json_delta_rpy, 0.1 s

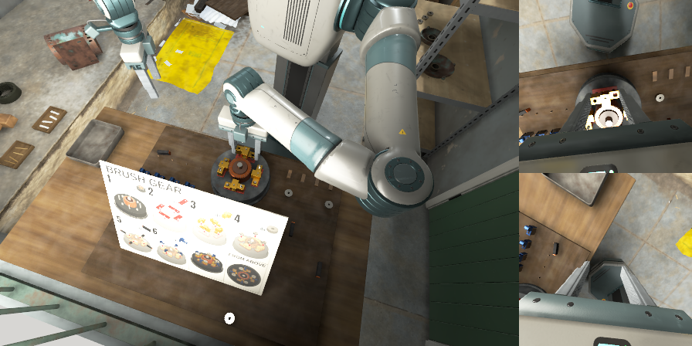R 435 -272 153, 0 0 -100, -76 -65 0, 72. L 434 95 101, 1 0 -100, -32 95 0, 62. Base. Camera 729 333 746, -37 -23 -90, -58 81 3

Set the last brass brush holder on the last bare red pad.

{"left": {"grip": 0.40}}
